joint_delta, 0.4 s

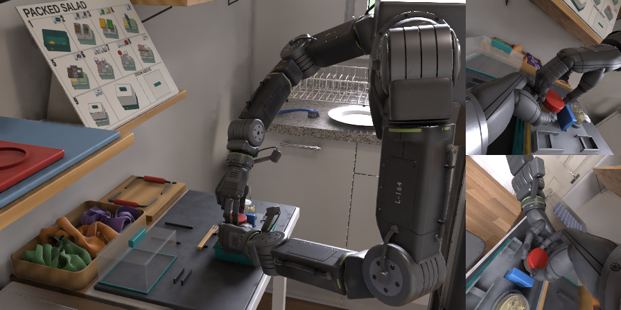R joints 65 41 -108 104 74 -28 -19, 392 -60 114, -1 0 -100, 13 99 0, 36, tips 13 14 105, 19 63 106, 4 62 105, -8 34 48, -18 34 44. L joints -7 14 -37 88 106 -8 -22, 393 -54 93, 11 -95 -31, -99 -11 1, 21, tips 14 -15 105, 13 -59 105, 5 -38 53, -9 -36 47, -18 -35 43. Torso joints 937. Base. Camera 159 960 684, 22 -90 -37, -97 -23 1

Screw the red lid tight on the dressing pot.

R367529629570146408907485t502522495i499488498m500490497r500500500l500500500 L500500500500500500500485t501477495i503521493r500500500l501500500
